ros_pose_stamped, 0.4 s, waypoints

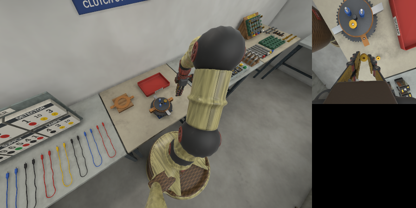R 393 -306 179, -1 2 -100, 93 -37 -1, 25. Camera 33 150 880, 44 -29 -85, -55 -83 0
pose: {position: {x: 0.3926, y: -0.3059, z: 0.1792}, orientation: {x: -0.827, y: -0.562, z: -0.003, w: 0.010}}
gripper: {position: 0.0247}

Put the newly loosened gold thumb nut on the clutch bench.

pose: {position: {x: 0.3873, y: -0.3930, z: 0.1575}, orientation: {x: -0.976, y: -0.216, z: 0.000, w: 0.005}}
gripper: {position: 0.0153}
